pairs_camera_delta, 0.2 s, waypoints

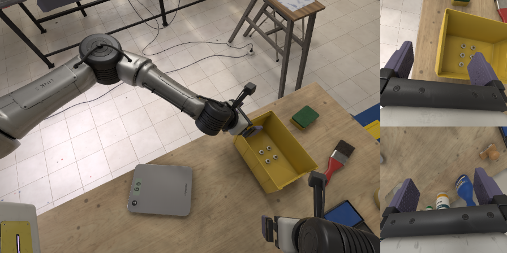R 215 218 407, 13 32 94, 99 5 -16, 94. L 184 -27 622, 72 -2 69, 45 77 -44, 94. Camera 724, -5 -44 -89

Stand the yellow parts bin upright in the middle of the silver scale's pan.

R: position x=+0 y=+0 z=+0 | L: position x=+2 y=+3 z=-3 rotation rx=+1.0 ry=-1.4 rz=+0.6
